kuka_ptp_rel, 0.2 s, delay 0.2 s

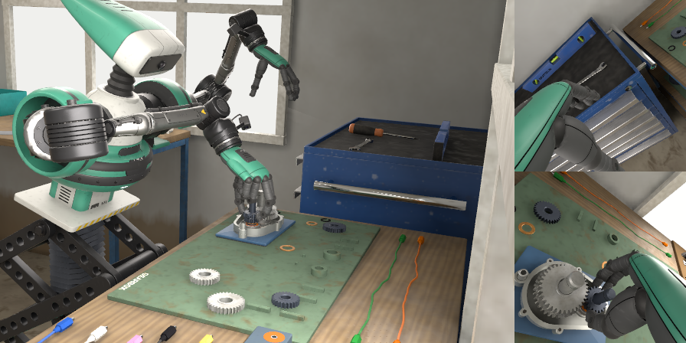R joints 121 45 -93 124 65 -90 89, 511 -92 62, -1 0 -100, 98 -17 -1, 33, tips 15 24 124, 24 71 125, 5 71 125, -10 43 56, -22 42 51. L joints 57 93 15 125 103 -102 37, 379 330 266, 0 0 -100, -100 0 0, 96, tips 15 12 123, 21 -106 124, 4 -106 125, -13 -107 122, -28 -104 102. Torso joints 120. Base. Camera 963 -1169 422, -37 90 -23, 92 39 5

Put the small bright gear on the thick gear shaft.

R: PTP_REL {A1 2.18, A2 -0.15, A3 0.71, A4 -0.83, A5 2.51, A6 -0.61, A7 -1.07}
R: GRIP(40.7)
R: SET_thumb({thumb_x -0.1, thumb_y -3.2, thumb_z 0.0})
R: SET_index({index_x 0.0, index_y 2.0, index_z 0.0})
R: SET_middle({middle_x -0.1, middle_y 2.8, middle_z 0.0})
R: SET_ring({ring_x 0.2, ring_y -2.3, ring_z 6.1})
R: SET_little({little_x 0.6, little_y -2.0, little_z 5.1})
L: PTP_REL {A1 0.02, A2 0.05, A3 0.01, A4 -0.03, A5 0.05, A6 0.01, A7 -0.02}
